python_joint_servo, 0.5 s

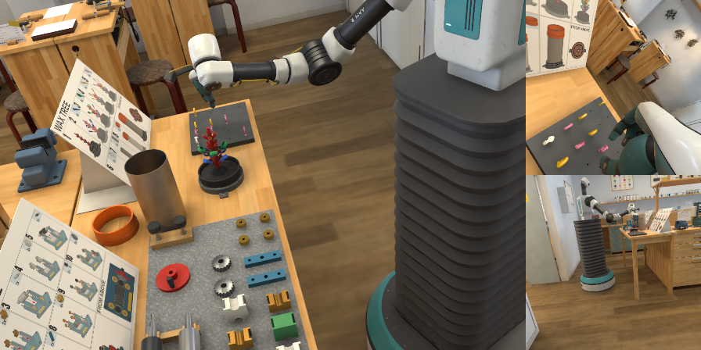R joints 28 33 79 -12 -108 71, 423 -570 989, -14 -3 -99, -7 -100 4, 14, tips 15 27 125, 15 67 125, 6 44 75, -10 40 66, -21 39 59. Torso joints 413. Base. Camera 870 633 1657, -34 -72 -60, -83 53 -16
arm.servo_j([0.485, 0.580, 1.379, -0.201, -1.888, 1.247])
arm.gripper.move(0.014)
arm.move_thumb(0.015, 0.027, 0.125)
arm.move_index(0.015, 0.067, 0.125)
arm.move_middle(0.006, 0.044, 0.075)
arm.move_ring(-0.010, 0.040, 0.066)
arm.move_little(-0.021, 0.039, 0.059)
torso.move(0.413)
base.move(0.000, 0.000, 0.000)

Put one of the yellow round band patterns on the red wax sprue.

arm.servo_j([0.515, 0.632, 1.066, -0.106, -1.719, 1.618])
arm.move_index(0.015, 0.067, 0.126)
arm.move_middle(0.006, 0.044, 0.074)
